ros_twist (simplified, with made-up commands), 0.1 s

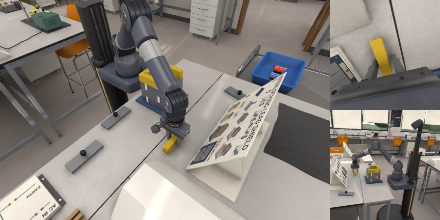R 578 -246 22, -1 -1 -100, -100 2 1, 40. Base. Camera 820 -595 644, -44 54 -72, 79 61 -3

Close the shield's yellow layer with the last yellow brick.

twist: {linear: {x: 0.000, y: 0.000, z: 0.000}, angular: {x: 0.00, y: 0.00, z: 0.00}}
gripper: {position: 0.000}
cmd_vel: {linear: {x: 0.000, y: 0.000}, angular: {z: 0.00}}
